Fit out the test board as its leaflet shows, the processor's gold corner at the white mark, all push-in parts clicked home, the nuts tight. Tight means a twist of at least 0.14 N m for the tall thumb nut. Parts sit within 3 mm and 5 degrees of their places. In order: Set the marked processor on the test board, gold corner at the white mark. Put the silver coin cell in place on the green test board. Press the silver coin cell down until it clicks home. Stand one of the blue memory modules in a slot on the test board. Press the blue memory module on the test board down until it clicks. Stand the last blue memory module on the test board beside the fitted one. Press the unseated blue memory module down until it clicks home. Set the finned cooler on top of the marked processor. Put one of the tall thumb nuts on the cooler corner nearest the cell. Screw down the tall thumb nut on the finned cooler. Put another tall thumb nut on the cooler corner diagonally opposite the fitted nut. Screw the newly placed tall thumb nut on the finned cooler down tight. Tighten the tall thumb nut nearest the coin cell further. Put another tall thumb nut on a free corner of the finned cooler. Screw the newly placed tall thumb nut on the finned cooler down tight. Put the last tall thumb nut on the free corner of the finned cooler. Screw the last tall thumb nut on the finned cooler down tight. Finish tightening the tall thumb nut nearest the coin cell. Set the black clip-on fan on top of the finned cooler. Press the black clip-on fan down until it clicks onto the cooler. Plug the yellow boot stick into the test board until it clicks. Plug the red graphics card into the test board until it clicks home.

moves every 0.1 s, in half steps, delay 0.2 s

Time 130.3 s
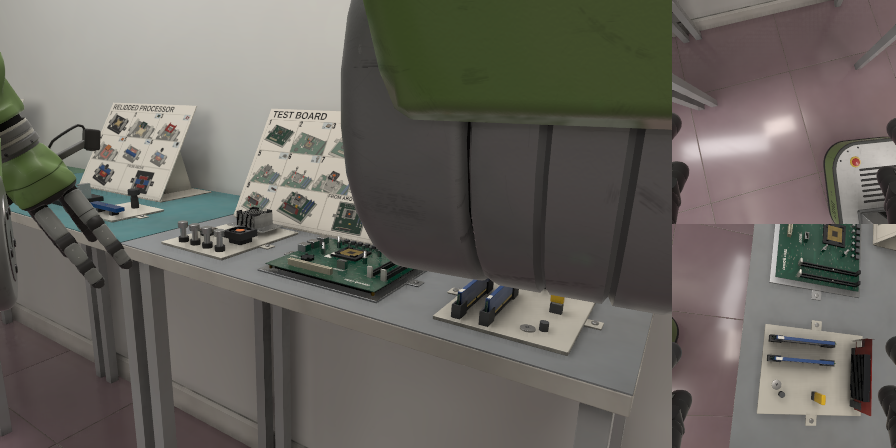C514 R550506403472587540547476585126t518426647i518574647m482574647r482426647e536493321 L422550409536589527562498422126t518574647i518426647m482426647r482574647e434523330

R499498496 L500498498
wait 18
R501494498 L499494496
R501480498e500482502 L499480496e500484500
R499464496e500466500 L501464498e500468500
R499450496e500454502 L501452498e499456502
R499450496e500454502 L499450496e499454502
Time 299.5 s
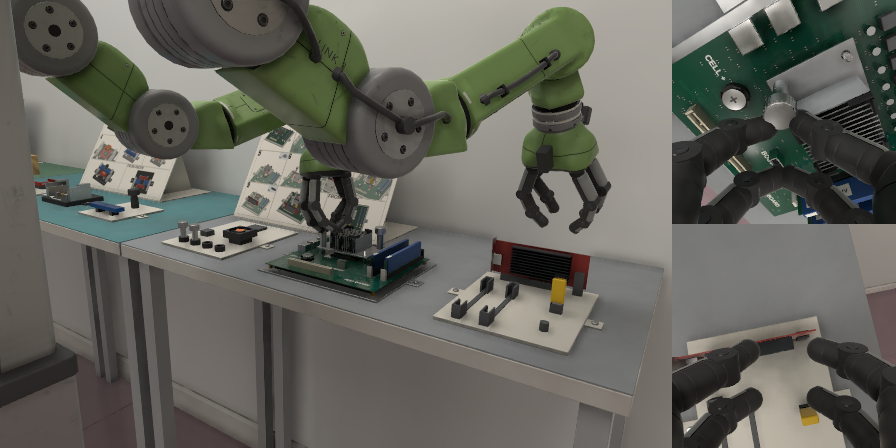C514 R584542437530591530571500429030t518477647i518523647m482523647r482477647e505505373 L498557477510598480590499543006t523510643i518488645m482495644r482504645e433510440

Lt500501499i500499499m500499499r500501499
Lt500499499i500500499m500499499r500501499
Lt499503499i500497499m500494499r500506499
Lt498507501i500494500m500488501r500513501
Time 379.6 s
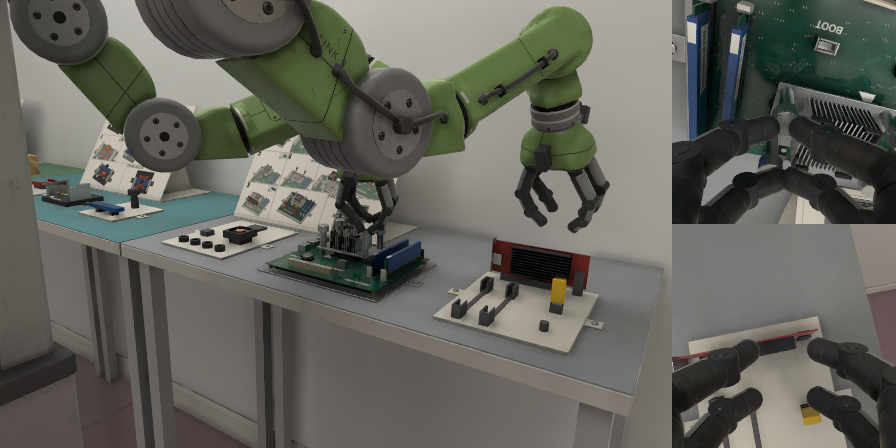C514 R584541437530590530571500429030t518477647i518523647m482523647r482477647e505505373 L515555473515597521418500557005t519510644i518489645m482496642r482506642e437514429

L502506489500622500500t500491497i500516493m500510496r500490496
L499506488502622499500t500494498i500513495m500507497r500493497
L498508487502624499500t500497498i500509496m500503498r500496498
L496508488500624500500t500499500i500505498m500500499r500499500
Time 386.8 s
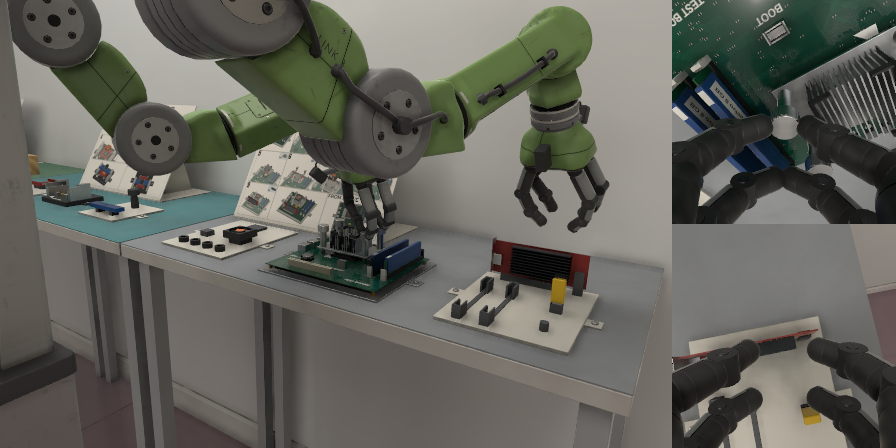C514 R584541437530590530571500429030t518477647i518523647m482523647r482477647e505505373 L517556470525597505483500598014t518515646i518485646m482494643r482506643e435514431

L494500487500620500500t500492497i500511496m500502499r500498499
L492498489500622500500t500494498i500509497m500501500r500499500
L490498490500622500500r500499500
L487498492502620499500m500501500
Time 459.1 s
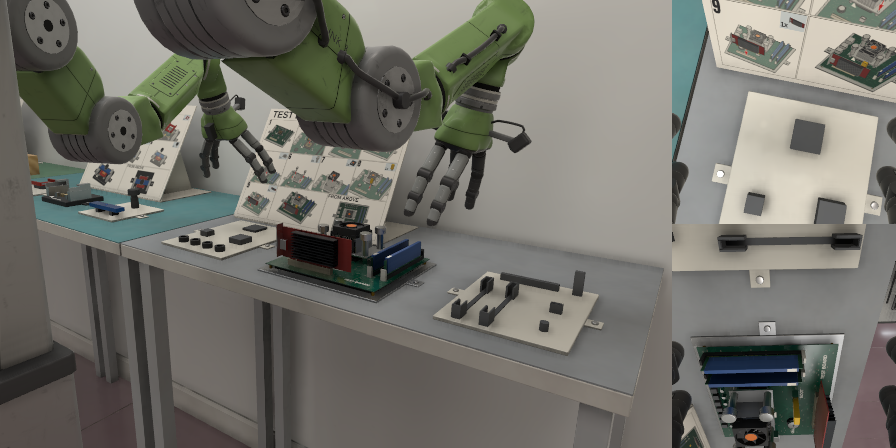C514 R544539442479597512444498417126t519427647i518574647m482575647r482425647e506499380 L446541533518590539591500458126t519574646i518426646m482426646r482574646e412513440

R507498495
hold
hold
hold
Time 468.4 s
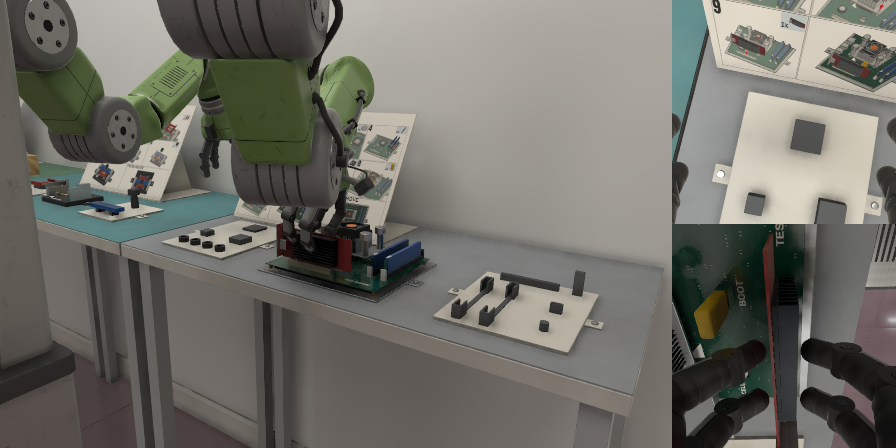C514 R489558459480597514443500418028t519478646i518522646m482522646r482478646e488514376 L446541533518590539591500458126t519574646i518426646m482426646r482574646e413513440

R500480497
R502460496t500497500i500503500m500503500r500497500
R513440494t500491500i500508500m500508500r500492500
R532430487t500486500i500513500m500514500r500486500
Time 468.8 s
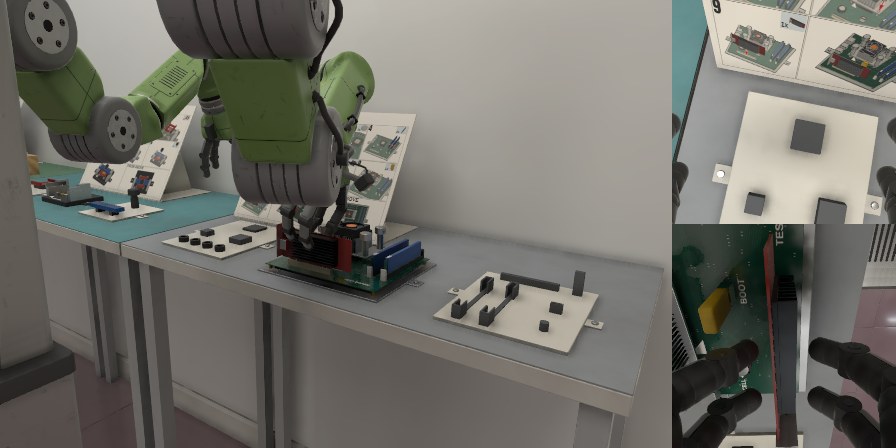C514 R489555459480597514443500418031t519476646i518524647m482524647r482476647e488514377 L446541533518590539591500458126t519574646i518426646m482426646r482574646e413513440

R570446475t500483500i500517500m500517500r500483500
R603470466t500483500i500519500m500519500r500481500
R619484460t500482500i500519500m500519500r500481500
R625488458499500498500t500482500i500519500m500519500r500481500
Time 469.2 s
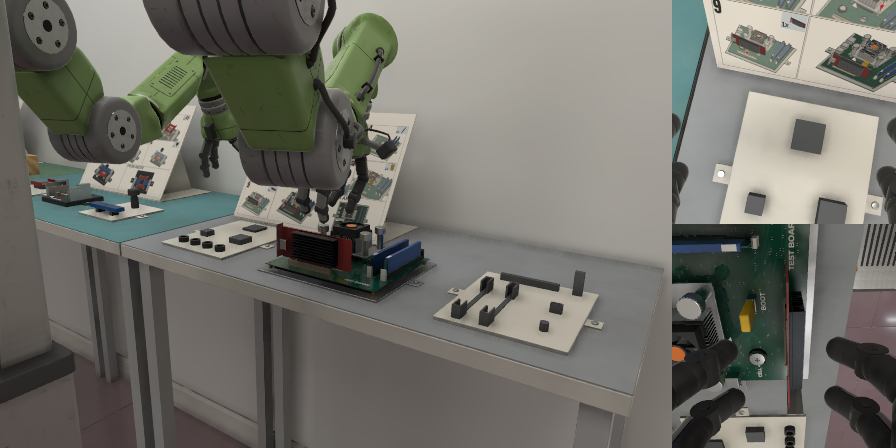C514 R503543455480597514443500418067t519458647i518541647m482541647r482459647e492509377 L446541533518590539591500458126t519574646i518426646m482426646r482574646e413513440

R623488459t500482500i500519500m500519500r500481500
R621488460t500482500i500519499m500519499r500481499
R613490462t500486500i500515499m500515499r500485499
R601490465
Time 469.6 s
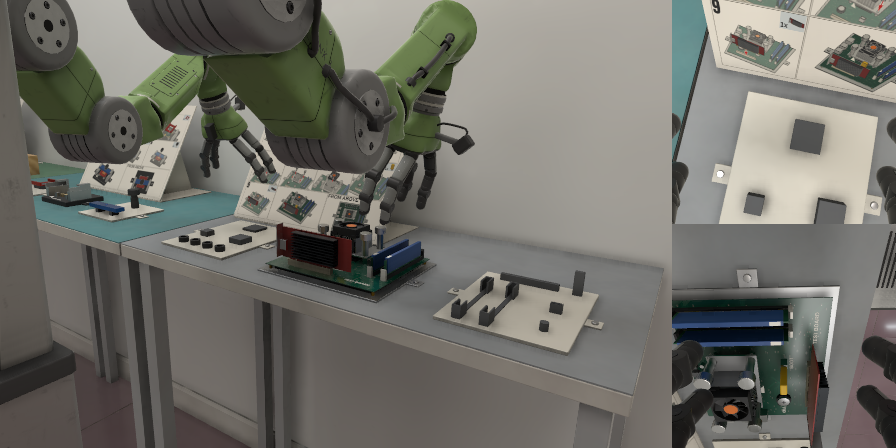C514 R529540447480597514443500418114t519435647i518565647m482565647r482435647e500504378 L446541533518590539591500458126t519574646i518426646m482426646r482574646e413513440

R578492472t500497500i500504500r500496500
R552494480t500499500
R526498489
hold
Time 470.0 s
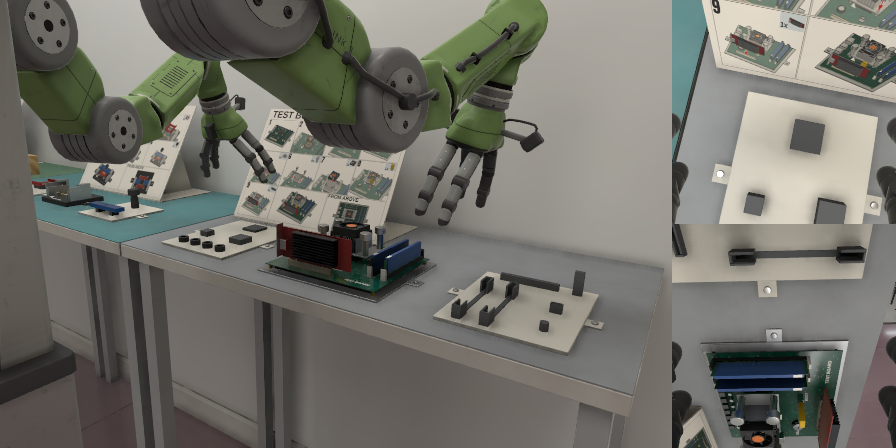C514 R546539441479597514443500418126t519426647i518574646m482574646r482426646e506500379 L446541533518590539591500458126t519574646i518426646m482426646r482574646e412513440

hold
hold
hold
hold
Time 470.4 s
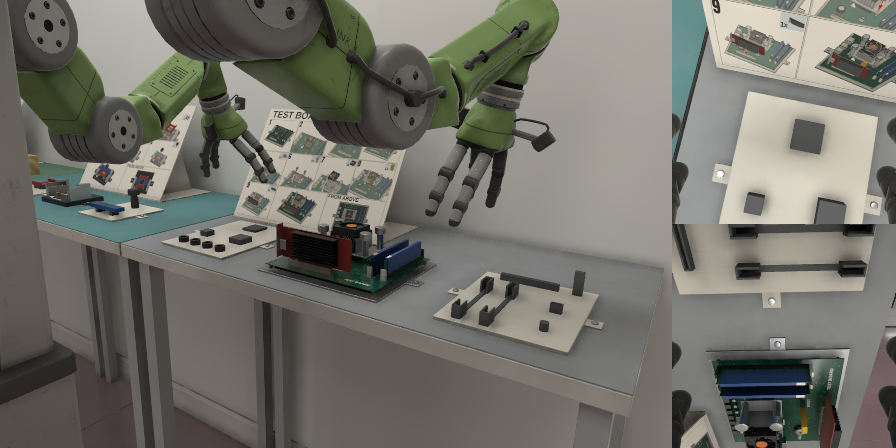C514 R548539441480597514443500418126t519426647i518574647m482574646r482426647e507500380 L446541533518590539591500458126t519574646i518426646m482426646r482574646e413513440

hold
R499498498
hold
hold
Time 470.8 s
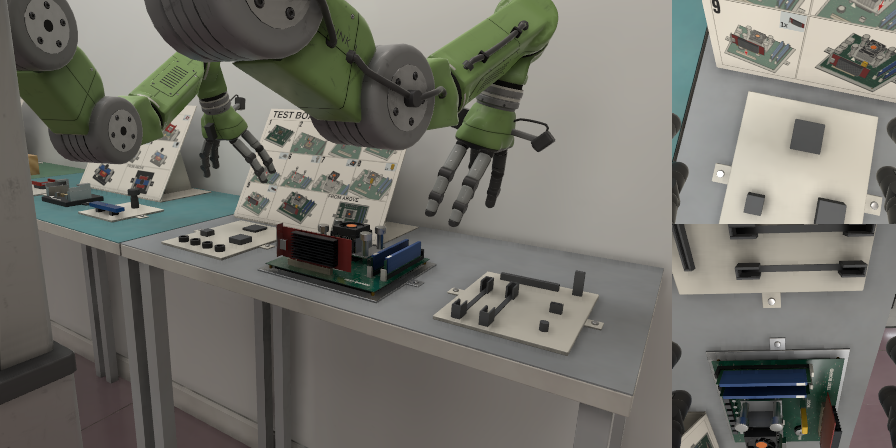C514 R548539441480597514443500418126t519426647i518574647m482574646r482426647e507500380 L446541533518590539591500458126t519574646i518426646m482426646r482574646e413513440

hold
hold
hold
hold
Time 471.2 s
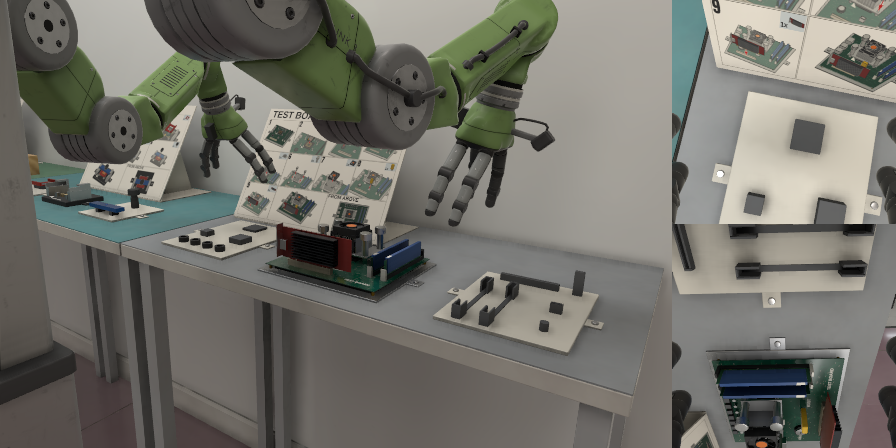C514 R548539441480597514443500418126t519426647i518574647m482574646r482426647e507500380 L446541533518590539591500458126t519574646i518426646m482426646r482574646e413513440

done
